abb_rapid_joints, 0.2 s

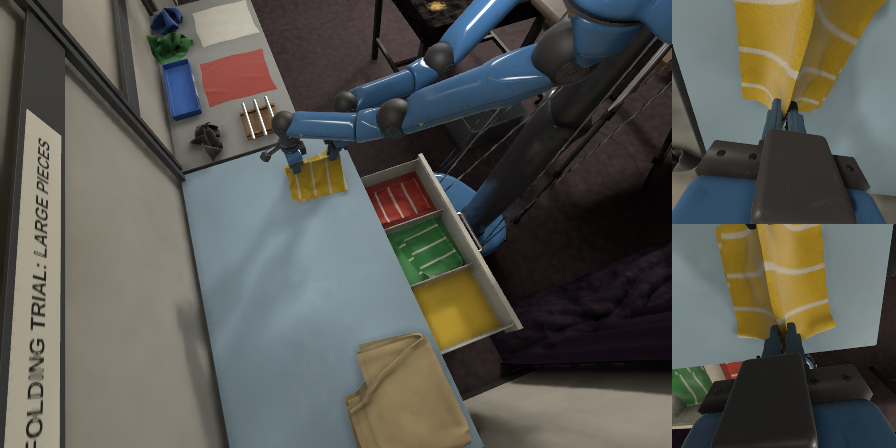R joints -39 37 54 -1 -77 4, 570 171 891, 20 15 -97, 57 -82 -1, 11. L joints 3 47 37 0 -83 -149, 682 249 888, 0 0 -100, -57 82 0, 10. Torso joints 740. Base. Camera 360 827 1826, 13 -39 -91, -97 -23 -4
T_ROB_R: MoveAbsJ [-38.5,37.4,53.7,-0.7,-76.6,4.1], vmax, fine, tool0;
T_ROB_R: g_MoveTo 10.6;
T_ROB_L: MoveAbsJ [3.1,47.0,36.5,-0.2,-83.4,-148.5], vmax, fine, tool0;
T_ROB_L: g_MoveTo 10.2;
Set_torso [739.9];
Set_base [0.0,0.0,0.0];

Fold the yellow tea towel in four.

T_ROB_R: MoveAbsJ [-38.5,37.6,52.8,-0.7,-76.0,4.2], vmax, fine, tool0;
T_ROB_R: g_MoveTo 5.7;
T_ROB_L: MoveAbsJ [3.2,47.4,35.3,-0.2,-82.6,-148.6], vmax, fine, tool0;
T_ROB_L: g_MoveTo 6.0;
Set_torso [748.5];
